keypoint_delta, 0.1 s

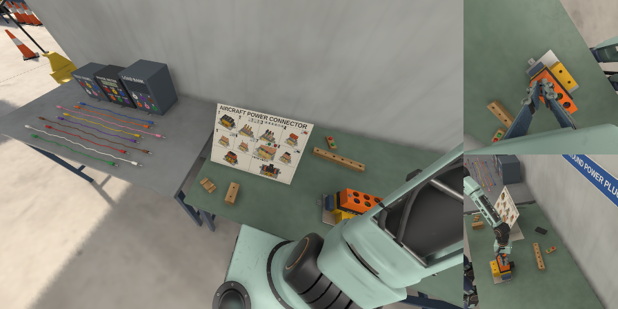R 557 543 179, -1 100 -1, -70 -2 -71, 8. Base. Camera 698, 0 81 59, 100 0 0

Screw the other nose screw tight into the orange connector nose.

R499500500496500494508500506 B500500500
